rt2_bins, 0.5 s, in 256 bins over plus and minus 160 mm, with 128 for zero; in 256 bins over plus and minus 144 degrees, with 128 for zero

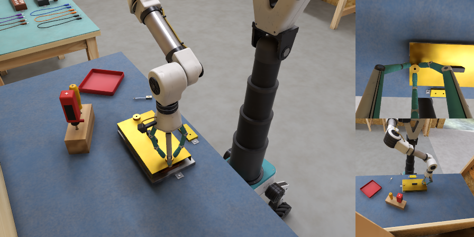R 518 66 73, 0 0 -100, -56 -83 0, 26, tips 0 -19 199, 16 10 200, -18 10 200. Base. Camera 884 592 808, -45 -59 -67, -79 61 0

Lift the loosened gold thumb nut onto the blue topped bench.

0 128 128 128 128 128 72 208 128 126 128 131 129 127 127 129 128 128 128 128
